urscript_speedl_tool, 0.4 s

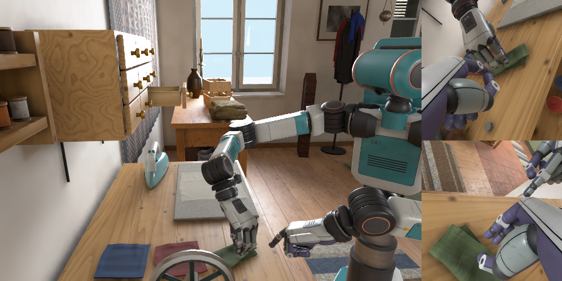R 86 525 669, -8 100 -5, 69 2 -72, 22, tips 15 29 122, 21 66 123, 4 66 122, -13 67 120, -28 68 108. L 199 480 554, -16 99 1, 85 14 -51, 0, tips 33 -78 94, 29 -110 116, 5 -29 74, -8 -26 69, -19 -28 64. Camera 570, 0 31 95, 100 0 0

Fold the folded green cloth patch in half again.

speedl(in_tool([0.002, 0.009, 0.057, 0.02, -0.02, -0.07]), a=5) # right
rq_move(195) # right
set_thumb([0.000, 0.000, 0.000]) # right
set_index([0.000, 0.000, 0.000]) # right
set_middle([0.000, 0.000, 0.000]) # right
set_ring([0.000, 0.000, 0.000]) # right
set_little([0.000, 0.000, 0.000]) # right
speedl(in_tool([0.000, 0.000, 0.000, 0.00, 0.00, 0.00]), a=5) # left
rq_move(255) # left
set_thumb([0.000, 0.000, 0.000]) # left
set_index([0.000, 0.000, 0.000]) # left
set_middle([0.000, 0.000, 0.000]) # left
set_ring([0.000, 0.000, 0.000]) # left
set_little([0.000, 0.000, 0.000]) # left
